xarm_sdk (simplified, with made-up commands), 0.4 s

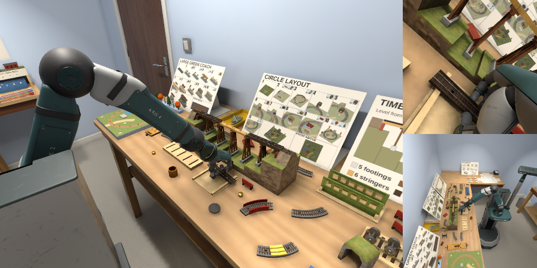R 51 -527 3, -6 0 -100, 4 -100 0, 11, tips 18 28 105, 18 64 107, 7 43 71. Base. Camera -461 -151 562, 74 -44 -51, -54 -84 -7
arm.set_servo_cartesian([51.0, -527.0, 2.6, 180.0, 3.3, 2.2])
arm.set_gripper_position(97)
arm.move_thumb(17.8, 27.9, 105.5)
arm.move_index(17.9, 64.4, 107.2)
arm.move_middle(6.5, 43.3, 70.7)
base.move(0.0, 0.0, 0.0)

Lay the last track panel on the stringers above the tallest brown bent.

arm.set_servo_cartesian([51.7, -527.8, 21.1, 180.0, 3.4, 2.1])
arm.set_gripper_position(0)
arm.move_thumb(17.7, 31.5, 104.5)
arm.move_index(18.9, 57.4, 105.5)
arm.move_middle(6.6, 43.4, 65.6)
